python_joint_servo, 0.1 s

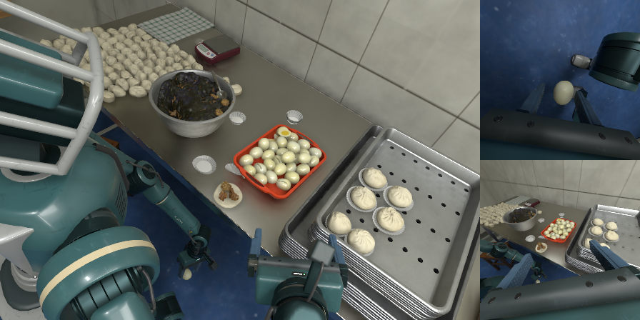R joints 5 68 56 122 -63 90 -17, 330 -348 1183, 65 61 -45, 74 -66 17, 110. L joints 38 -16 -111 23 -92 52 -44, 289 -63 457, -28 -8 -96, -96 0 28, 57. Torso joints 331. Base. Camera 74 -453 1651, 44 47 -76, 82 -57 12
right.servo_j([0.093, 1.183, 0.978, 2.122, -1.105, 1.578, -0.304])
right.gripper.move(0.110)
left.servo_j([0.665, -0.287, -1.945, 0.404, -1.604, 0.904, -0.772])
left.gripper.move(0.057)
torso.move(0.331)
base.move(0.000, 0.000, 0.000)

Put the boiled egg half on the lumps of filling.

left.servo_j([0.661, -0.296, -1.945, 0.389, -1.603, 0.906, -0.777])
